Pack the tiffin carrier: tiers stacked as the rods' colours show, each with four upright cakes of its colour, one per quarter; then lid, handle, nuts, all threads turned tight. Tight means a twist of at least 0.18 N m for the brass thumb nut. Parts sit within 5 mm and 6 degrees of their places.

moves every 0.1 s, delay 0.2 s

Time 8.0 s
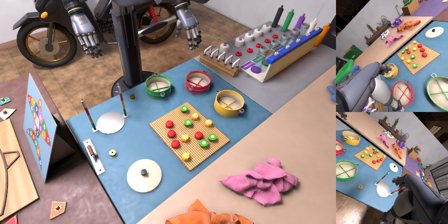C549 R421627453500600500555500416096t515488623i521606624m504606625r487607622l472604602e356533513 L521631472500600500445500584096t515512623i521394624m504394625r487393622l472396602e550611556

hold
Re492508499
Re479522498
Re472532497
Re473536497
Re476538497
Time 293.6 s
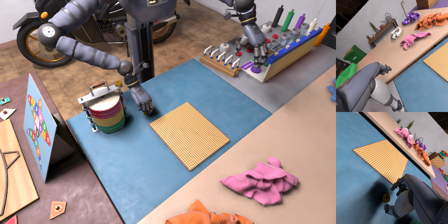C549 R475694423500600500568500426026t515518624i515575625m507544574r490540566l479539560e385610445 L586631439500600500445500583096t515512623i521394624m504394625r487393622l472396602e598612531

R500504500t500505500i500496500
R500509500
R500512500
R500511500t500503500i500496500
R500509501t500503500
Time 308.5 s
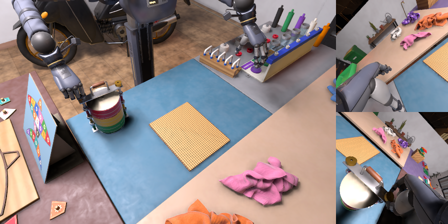C549 R415647397499600500568501426013t514527625i516564625m507545569r490542562l478541555e357580480 L586631439500600500445500583096t515512623i521394624m504394625r487393622l472396602e598612531

Rt497497499i504503500
Rt490500500i509500500
Rt485505500i514495500
Rt485508500i513493500
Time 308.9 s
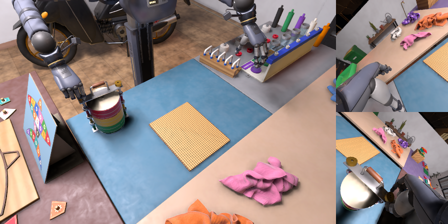C549 R415647398499600500568501426019t514523624i516569625m507545569r490542562l478541555e357580480 L586631439500600500445500583096t515512623i521394624m504394625r487393622l472396602e598612531

Rt493509500i507492500
Rt503512500i498489498
Rt511515499i493486496
Rt511514498i492486495
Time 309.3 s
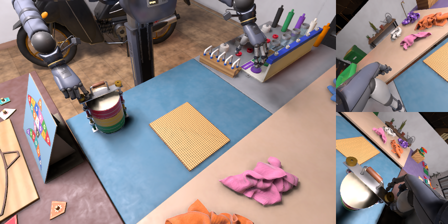C549 R415647398499600500568501426009t498529624i532563625m507545569r490542562l478541555e357580480 L586631439500600500445500583096t515512623i521394624m504394625r487393622l472396602e598612531

Rt513508499i494490496
Ri493490496
Rt513509498
Rt513510497i493489495
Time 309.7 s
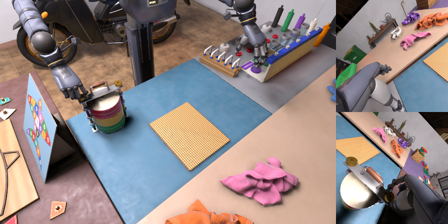C549 R415647398499600500568501426003t501534624i529559624m507545569r490542562l478541555e357580480 L586631439500600500445500583096t515512623i521394624m504394625r487393622l472396602e598612531

Rt513512496i493489495
Rt513513496i493488495
Rt512515495i494487495
Rt511516495
